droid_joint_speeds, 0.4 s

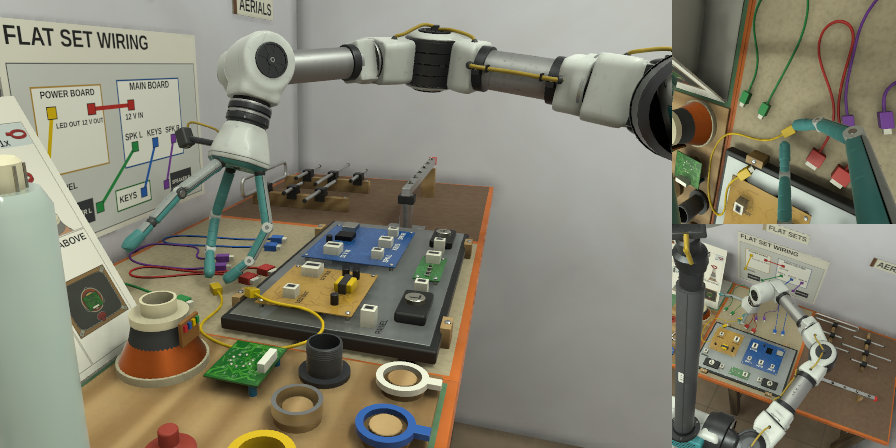R joints 120 23 -100 78 -71 66 -22, 698 88 771, 9 36 -93, -26 -89 -37, 105, tips 0 -138 177, 17 10 200, -16 11 200. Torso joints 114. Base. Camera 321 669 1042, 32 -90 -29, -94 -33 1

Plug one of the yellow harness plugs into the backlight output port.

[0.01, -0.03, 0.02, -0.04, 0.02, 0.06, -0.14, 0.40, 0.000, 0.000, 0.000, 0.000, 0.000, 0.000, 0.000, 0.000, 0.000, 0.000, 0.000, 0.000, 0.000]
